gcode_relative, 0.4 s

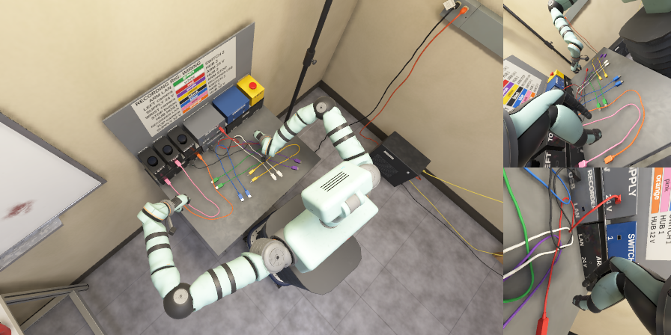R 523 -144 86, 13 -55 -82, 97 22 0, 11, tips 13 23 105, 13 56 105, 6 37 62. L 412 369 236, 0 0 -100, -26 97 0, 13, tips 13 -22 104, 13 -57 105, 5 -37 62. Base. Camera 108 336 1304, 24 -25 -94, -61 -79 6

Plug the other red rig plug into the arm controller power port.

T1 G91 G1 X-20.5 Y-46.1 Z-25.1 A0.2 B-0.1 C-26.8 S10.7
T2 G91 G1 X0.0 Y0.0 Z0.0 A0.0 B0.0 C0.0 S12.5
